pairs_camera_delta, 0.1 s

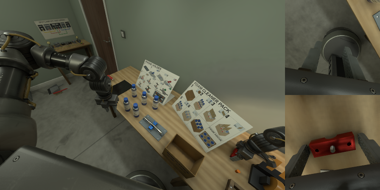R 606 381 625, 0 70 71, -80 43 -42, 91. L -191 93 591, 0 70 71, 99 7 -7, 39. Base. Camera 729, 0 -70 -71

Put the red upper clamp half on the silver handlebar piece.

R: position x=+0 y=+0 z=+0 rotation rx=+0.0 ry=+0.3 rz=+0.4 grip=-40 | L: position x=+0 y=+0 z=+0 | base forward=+0 left=+0 turn_left=+0.0
